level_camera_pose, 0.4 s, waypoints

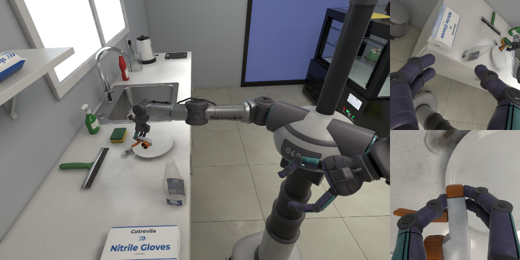R -273 590 760, -29 95 11, 46 4 89, 10, tips 0 -10 95, 8 11 96, -8 13 96. L 141 292 229, -76 62 19, -18 -48 86, 37, tips 0 25 96, 8 -24 97, -8 -24 97. Camera 698, -3 59 81, 100 5 0
R432648440471595511546504589010t500500500i500500500m500500500 L535573307424562519482452586037t500500500i500500500m500500500

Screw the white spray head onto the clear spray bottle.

R432645440471595511546504589000t500524484i500479488m500479489 L535570307424562519482451586038
